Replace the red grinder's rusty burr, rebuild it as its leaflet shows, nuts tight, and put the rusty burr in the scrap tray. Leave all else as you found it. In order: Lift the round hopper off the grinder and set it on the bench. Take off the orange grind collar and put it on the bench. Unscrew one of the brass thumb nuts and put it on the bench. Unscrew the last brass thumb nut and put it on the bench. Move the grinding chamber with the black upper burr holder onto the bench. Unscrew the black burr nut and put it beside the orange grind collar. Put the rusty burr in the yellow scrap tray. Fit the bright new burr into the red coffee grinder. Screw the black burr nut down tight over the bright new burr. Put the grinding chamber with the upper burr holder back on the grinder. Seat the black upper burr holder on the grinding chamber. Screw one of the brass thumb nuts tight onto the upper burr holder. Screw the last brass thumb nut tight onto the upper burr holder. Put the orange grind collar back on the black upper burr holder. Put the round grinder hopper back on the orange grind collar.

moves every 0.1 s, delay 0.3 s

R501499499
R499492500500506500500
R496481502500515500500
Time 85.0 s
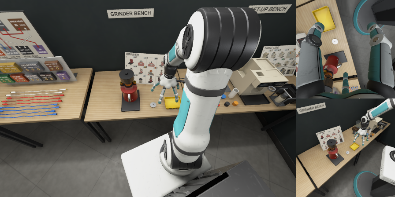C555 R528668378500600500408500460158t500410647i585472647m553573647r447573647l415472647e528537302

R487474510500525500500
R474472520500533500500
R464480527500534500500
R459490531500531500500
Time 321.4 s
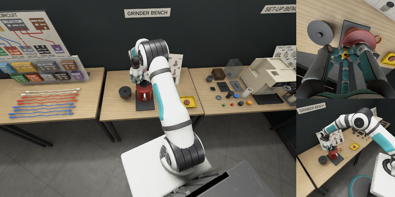C555 R477698431500600500586500449023t500481646i518495646m513515646r488516646l481493646e504579350

R501499499500448501500m500502501r499502500
R501499499500448501500r500501500
R501499499500449500500i501500500
R501499499500449500500
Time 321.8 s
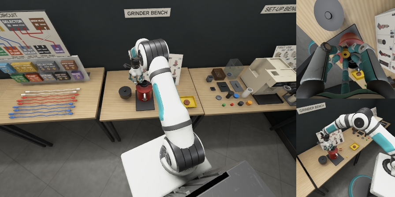C555 R477698431500600500597500524034t500475646i523492646m515519646r485520647l477492646e504579350

R501499499500449500500
R501499500500449500500t500501500i499500500m499498499r501498499l501500500
R501499499500448500500t500504498i494502497m495494497r504494497l506502497
R501499499500448500500t500500501i499500500m499499500r501499500l501500500
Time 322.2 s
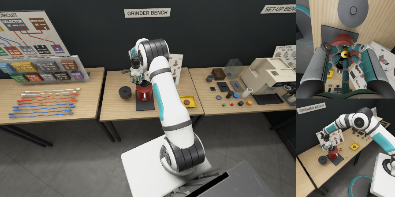C555 R477698431500600500552500585035t500475646i524492646m515520647r485520647l476492646e504578350

R501499499500449500500t500503499i495502498m497496498r503496498l505502498
R501499499500449500500t500507497i491503496m495492496r506493496l509503496
R501499500500449500500t500499500i502500501m502502501r499502501l498499501
R501499500500449500500
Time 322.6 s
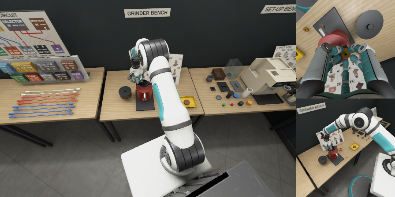C555 R477698431500600500478500597029t500476646i521493645m512517646r487517645l479493645e504578350

R501499499500449500500
R501499499500449500500
R501499499500448500500i501499501
R501499499500448500500
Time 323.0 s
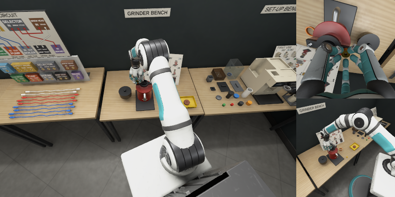C555 R477698431500600500416500554029t500477646i521494645m513518646r487518646l479493646e504579350

R501499499500449500500
R501502499500449500500
R501504500500449500500
R501505500500462500500
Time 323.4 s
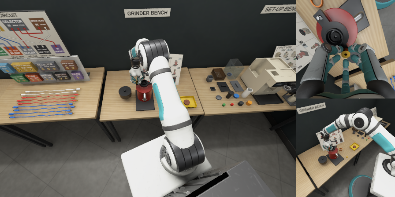C555 R477698431500600500402500480032t500476646i523492647m514519646r487519646l478493646e504579350

R501503499500480500500i499500500
R501501498t500503500i496502500m498497500r502497500l503501500
R501500499500501501500t500507500i495502500m497497500r502496500
R501499499500506501500t500504500i495502500m497496500r502496500l504501500
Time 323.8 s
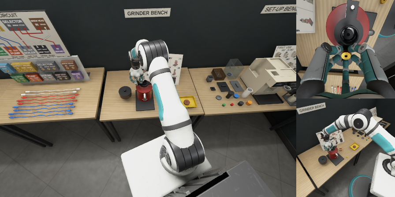C555 R477700431501600500433500426032t500476646i523492647m514519646r487519646l478493646e504580351

R501499499500510500500t500504500i495502500m497496500r503496500l504502500
R501499499500523500500t500504500i499500499m497496500r501500500l504502500
R501499500500539500500t500501500i497501499m499499499r501498499l501500500
R501500500500549500500t500504497i491504495m495494495r504493495l507501496
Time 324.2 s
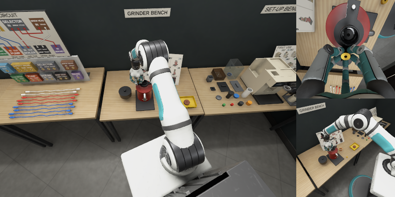C555 R477701431500600500431500428024t500481646i519494647m512516647r488516647l481493646e504580351

R500500499500551500500t500507495i485506492m491489492r508488493l512503493
R500499499500552500500t500509495i483506491m489487491r509487492l514504492
R501498500500552500500i484506491m490489492
R501498500500551500500r508489493
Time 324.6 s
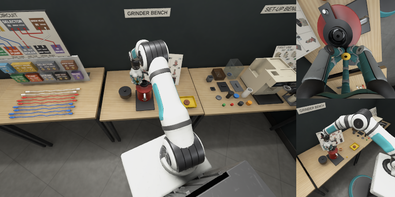C555 R477701431500600500402500479021t500482646i518494647m511514646r489515646l482495646e504580351

R501498500500551500500l514503493
R501498500500552500500i485507491l514503492
R501498500500552500500
R501498500500551500500
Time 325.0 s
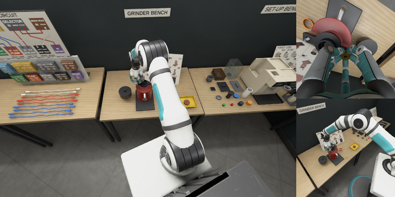C555 R477701431500600500415500553019t500482646i517494647m511514646r489514646l482495646e504580351

R501499500501551500500
R501499500501552500500
R501498499500552500500
R501498500500552500500
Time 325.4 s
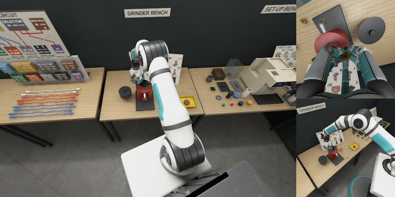C555 R477701431500600500477500597019t500482646i517494647m511514646r489514646l483494646e504580351

R501499500500551500500
R501498499500551500500
R501498499500552500500t500509495i485506491m491490493r510490493l514503492
R501498499500552500500
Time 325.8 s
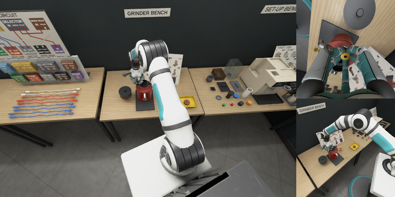C555 R477701431500600500552500585019t500482646i517494647m510514646r489514646l482494646e504580351

R501498499500551500500
R501498500501551500500
R501498499501552500500
R501498499500552500500
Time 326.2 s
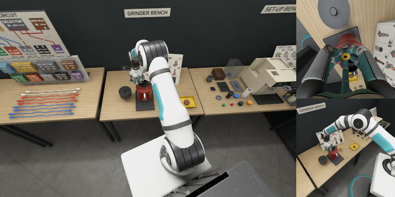C555 R477701431500600500597500524019t500483646i517494647m510514646r489514646l482494646e504580351

R501499500500551500500
R501498499500551500500
R501498499500542500500
R501498499500522500500
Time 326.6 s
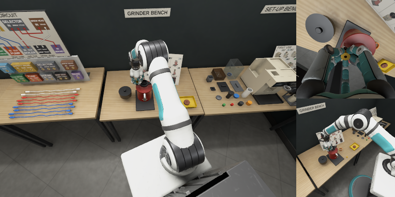C555 R477701431500600500586500449019t500483645i517494647m510514646r489514646l482494646e504580351

R501498499
hold
hold
R501498499500501500500t500505498i491503496m495494496r506494496l508501496
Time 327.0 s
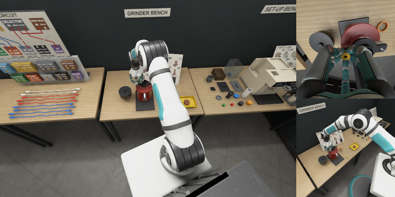C555 R477701431500600500553500415019t500483645i517494647m511514646r489514646l482494646e504580351

R501497499500502500500t500501500i499500500m499499500r501499500l501500500
R501495499500497500500t500499500i501500500m500501500r500501500l499500500
R501494500500488500500m500501500r500501500
R501493500500471501500t500499499i500500499r500501499l500500499
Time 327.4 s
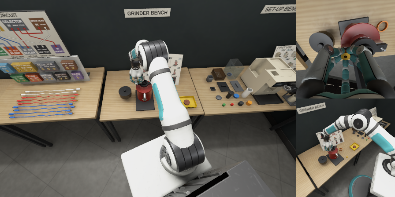C555 R477701431500600500552499415020t500482646i517494647m511514646r489515646l482494646e504580351

R501493499500457501500i501500499m501500499r500500499l499500499
R501496499500450500500t500496500i504499500m503503499r498503499l496498500
R501498499500449500500t500495501i506498500m503504500r497504500
R501499499500449500500l496499501
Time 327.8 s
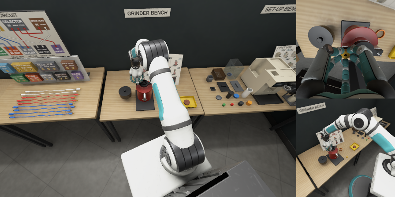C555 R477699431500600500575500434024t500481646i518494647m511516647r488517647l481494646e504579351

R501499499500449500500m501503501l498499501
R501499499500448500500t500498500i501500500
R501499500500448501500m501501500
R501499500500449501500
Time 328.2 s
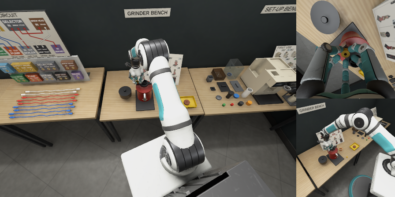C555 R477698431500600500600500505032t500476646i524492646m514519646r485520646l477493646e504579350

R501499499500449500500
R501499499500449500500
R501499499500449500500i499500500l501501500
R501499499500448500500t500503499i495502498m497496498r503496498l506502498
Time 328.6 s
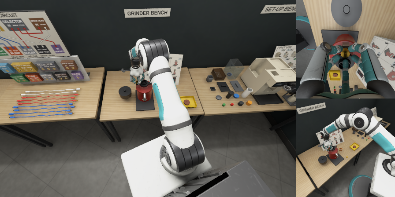C555 R477698431500600500568500573035t500474646i524492647m515520646r485520646l476492647e504579350

R501499499500448500500t500501500i499500500m499499500r501499500l501500500
R501499499500449500500t500502500i497501499m498497499r502497499l504501499
R501499499500449500500t500499501i501500501m501501501r499501501l498499501
R501499500500449500500t500500501
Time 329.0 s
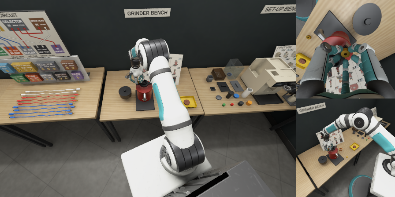C555 R477698431500600500497500600031t500476646i522493646m514519646r486519646l479493646e504578350

R501499500500449500500m501501501
R501499499500449500500
R501499499500448500500l499500500
R501499499500448500500
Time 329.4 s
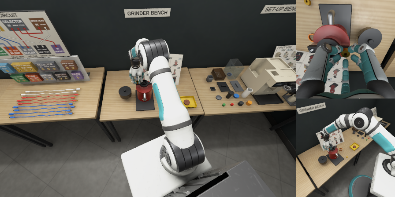C555 R477698431500600500428500569032t500476647i522493646m514519646r486519646l478493647e504578350

R501499499500449500500
R501500499500449500500
R501502499500449500500
R501505499500449500500
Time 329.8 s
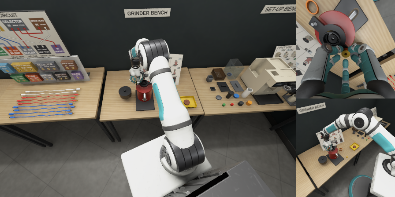C555 R477698431500600500400500499032t500476647i522493647m514519647r486519646l477492647e504579350

R501505499500462500500
R501504499500480500500t500502500i499500500m499500500l501500500
Rt500505500i496501500m497497500r502497500l504502500
R501500499500501500500t500506500i495501500m497496500r503497500l505502500
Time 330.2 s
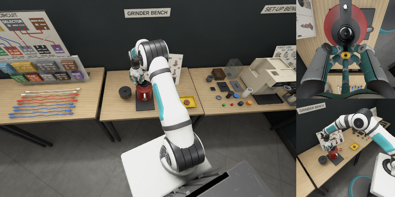C555 R477700431500600500427500431032t500476647i522493647m514519647r486519646l477492647e504579351

R501499500500506500500t500506500i495501500m497496500r503496500l505502500
R501499500500510500500t500501500i495502500m497496500r503496500l505502500
R501499499500523500500t500502499i498501499m499498499r501499499l502500499
R501499499501539500500t500506497i493502496m495494496r504494496l506502496
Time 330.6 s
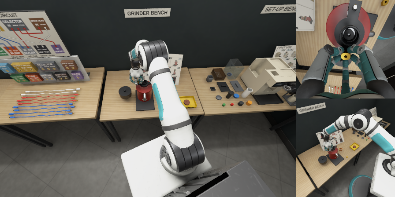C555 R477701431501600500433500425025t500481647i519494647m512517647r488517647l481494647e504580351

R501499499501549500500t500511495i488505493m492490493r507489493l512503493
R501499499500551501500t500512493i486506491m490488491r508487491l515504491
R500499500500552501500t500511494r508487492
R500498500500552500500l514503492
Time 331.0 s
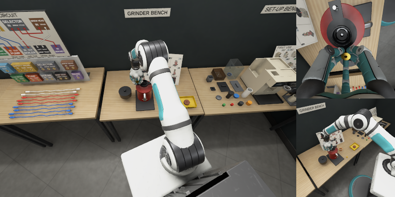C555 R477701431501600500408501460022t500482647i517494647m511515647r489516646l483495646e504580351

R500498500500551500500
R500498500500551500500i487507492
R501498500500552500500
R501498500501552500500
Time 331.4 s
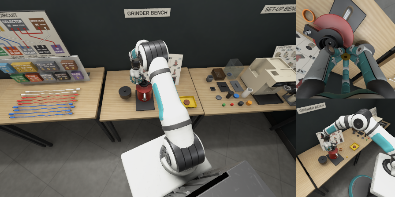C555 R477701431500600500407500536020t500483646i516494646m511514646r489516646l483495646e504580351

R501498500501551500500
R501498500500551500500
R501498500500552500500
R501498500500552500500
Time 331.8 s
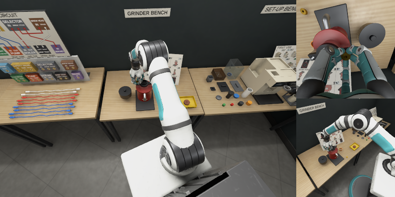C555 R477701431500600500459500591020t500483646i516494646m511514646r489516646l483495646e504580351

R501498500501551500500
R501498500501551500500
R501498500500552501500
R501498500500552501500i488508492r507487492l514502492
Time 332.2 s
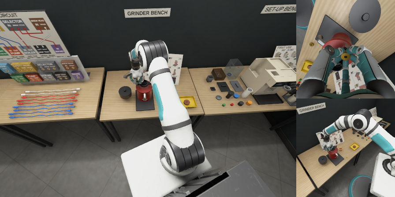C555 R477701431500600499535500594020t500483646i516494646m511514646r489516646l483495646e504580351

R502498500500552500500t500510495i489508493m491491493r505487493l513502493
R501498500501552500500t500511494i488508492m490490492r505486492l514502492
R502498500501551500500r507487492
R502498499500551500500i488507493m492489493r508487492l514503493
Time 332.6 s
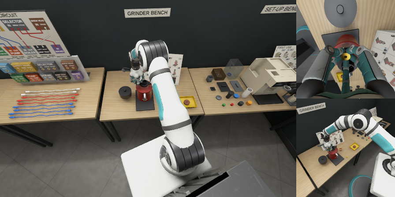C555 R477701431500600500591500543020t500483647i516494646m511514646r489515646l483495646e504580351

R502498499500552500500l514504492
R501498499500552500500
R501498499500551500500
R501498499500542500500t500509495i490506494m493491494r507489493l512503494
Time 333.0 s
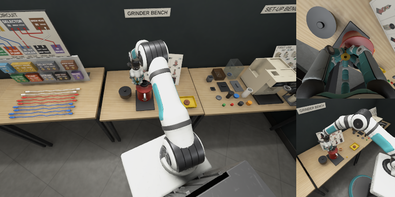C555 R477701431500600500594500467020t500483647i516495646m510515646r488515646l483494646e504580351

R501498499500522500500t500510495i489506493m493489493r508488492l513503493
Ri488506493m492488493r509487492l514504493
Rt500508496i492505495m495492495r506491494l510502495
hold
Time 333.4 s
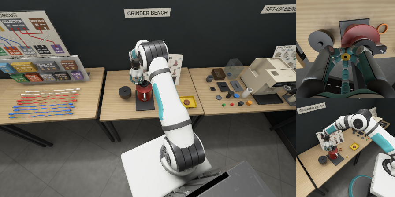C555 R477701431500600500554500416020t500483646i516495646m510515646r488515646l483494646e504580351

Rt500504498i496503497m497495497r503495497l505501497
R501498499500502500500t500501500i499500500m499499500r500499500l501500500
R501496499500500500500t500499500i500499500m500500499r499500500l499500500
R501494499500494500500m500501500
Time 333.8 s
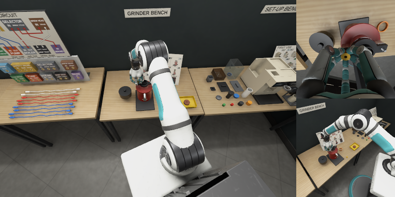C555 R477701431500600500553500415021t500483647i517495646m510515646r488516646l483494646e504580351

R501493499500482500500t500499499i501500499r500500499l500500499
R501493499500465500500m501501499r500501499l499500499
R501494499500453500500t500496500i504499500m503503500r498504500l496499500
R501497499500449500500t500494500i506499500m504504500l495498500
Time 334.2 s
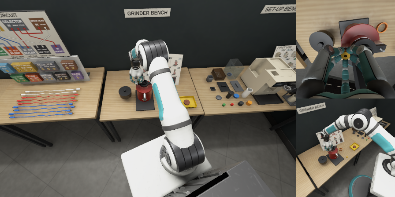C555 R477700431500600500558500419024t500481647i517493646m511517646r487517646l481494647e504580351

R501499499500449501500i505499501
R501499499500449501500
R501499500500449500500
R501499499500449500500
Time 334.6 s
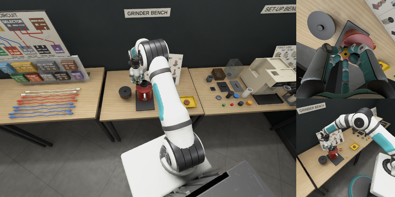C555 R477698431500600500597500474032t500476647i522493646m514520646r485520646l478493646e504579350

R501499499500448500500
R501499499500448500500i501500500
R501499499500449500500
R501499500500449500500t500501500i499500500m500499500r501500500
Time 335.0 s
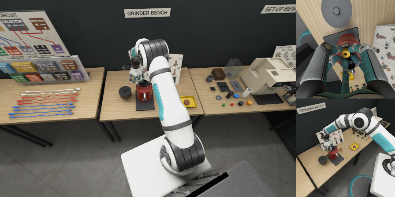C555 R477698431500600500587500549035t500475647i523492647m515521646r485520646l476492646e504579350

R501499500500449500500t500502499i497501499m499498499r502498499l502501499
R501499499500449500500t500506497i491503496m495493496r505493496l508503497
R501499499500449500500t500501500i498500500m499499500r500499500l501500500
R501499499500448500500t500504498i494502497m496495497r503495497l506502497
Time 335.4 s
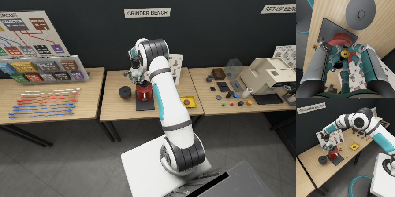C555 R477698431500600500528500596034t500475646i523493647m515520646r485520646l476492646e504578350

R501499499500448500500t500508496i489504494m493491494r507491494l511503494
R501499499500449500500t500498502i504499502m502503502r498503502l497499502
R501499499500449500500t500495503l493498504
R501499499500449500500
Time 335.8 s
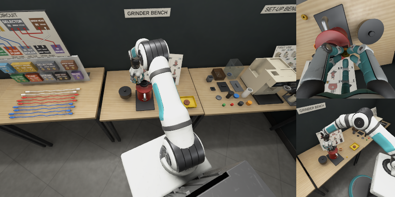C555 R477698431500600500452500588023t500479644i517494644m511516644r489515644l482494644e504578350

R501499499500449500500
R501499500500449500500
R501499500500448500500
R501500499500448500500
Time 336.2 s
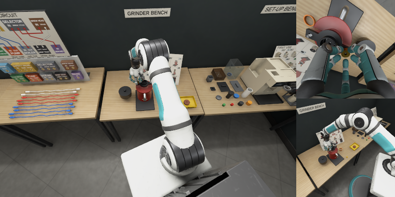C555 R477698431500600500405500530031t500477646i522493646m513519646r486519646l478493646e504578350

R501503499500449500500
R501506499500453500500
R501506499500469500500
R501503499500486500500t500502500i498500500m499499500r501499500l501500500
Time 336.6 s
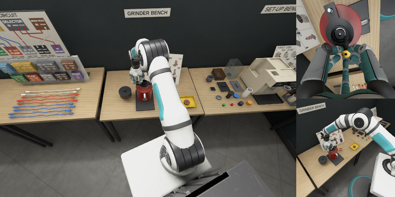C555 R477699431500600500411500454032t500476646i522493647m514520646r486520646l478493646e504579350

R501500499500498500500t500505500i495501500m498496500r503496500l504501500
R501499499500504500500
R501499499501507500500t500505500i495502500m497496500r503496500l504501500
R501499499501513500500t500503500i495502500m497496500r503496500l504501500
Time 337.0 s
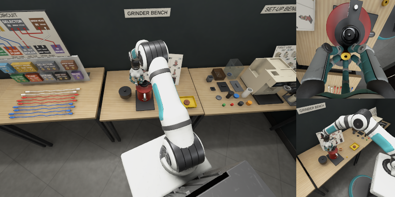C555 R477701431500600500435500424030t500478646i521493647m514519646r486519646l478493646e504580351

R501499499500529500500t500499500i499500499m500500499r500499500l504502500
R501500500500544500500t500504498i494502497m496495497r503495497l505502498
R501500500500551500500t500510495i487505492m492490493r507489493l511504493
R501499499500552500500t500515492i480507488m487484489r511484489l517505489
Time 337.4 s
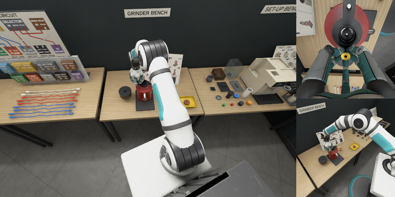C555 R477701431500600500423500436023t500481647i517494648m512516647r489516647l482494647e504580351

R501499499500551500500i480507488m487484489r511484489l517505489
R500499500500551500500i481507488m488484489
R500499500500552500500r510484489
R501499500501552500500
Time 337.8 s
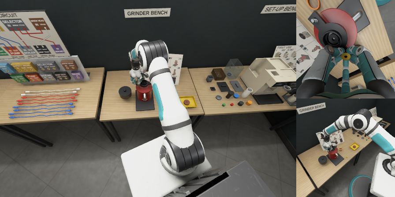C555 R477701431500600500400500506020t500483646i516494646m511515646r490515646l484495646e504580351

R501499500501551500500
R501498500500551501500
R501498500500552501500
R501499500500552500500
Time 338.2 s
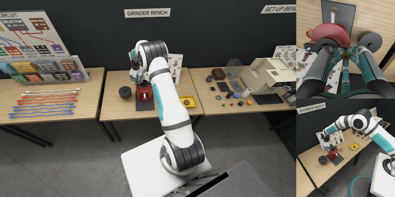C555 R477701431501600500433500574020t500482646i516494646m511515646r490514646l484494646e503580351

R501499500501551500500
R501498500501551500500
R501499500500552500500
R501499500500552500500
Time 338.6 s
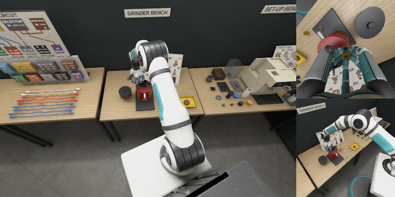C555 R477701431500600500504500600020t500482646i516494646m511515646r490514646l484494646e504580351

R501498500500552500500
R501498500500551500500
R501499500500551500500
R501498500501552500500
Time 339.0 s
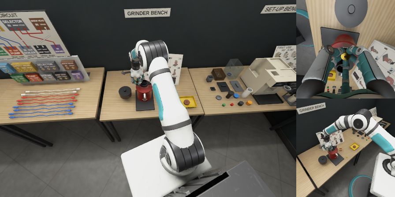C555 R477701431500600500573500568020t500482646i516494646m511515646r490514646l484494646e504580351

R501498500501552500500i482508488m490484489r509484489l517505490
R501498500500552500500
R501498500500552500500
R501498499500551500500
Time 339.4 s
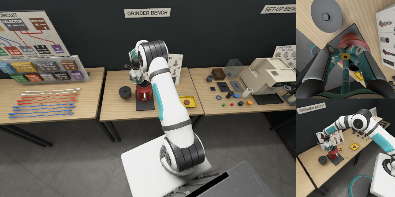C555 R477701431500600500600500497020t500482646i516494646m511515646r490515646l484494646e504580351

R502499499500550500500i483509489m488486490r508482489l517502490
R501499499500535500500i484512489m486489490r505480489l519499490
R501498499i485514489m485490490r504479489l519497490
hold
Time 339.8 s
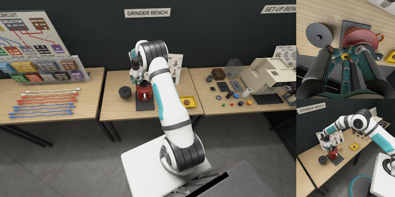C555 R477701431500600500570499429019t500483646i514491646m514511645r493517646l483498646e503580351

Ri485515489m485490490r503479489l519496490
Rt500511494i487512491m489490492r504482491l517498491
R501498499500499500500t500505498i494505497m495496497r502492497l507499497
R501497499500498500500t500499500i500499500m501500500r501500500l500501500
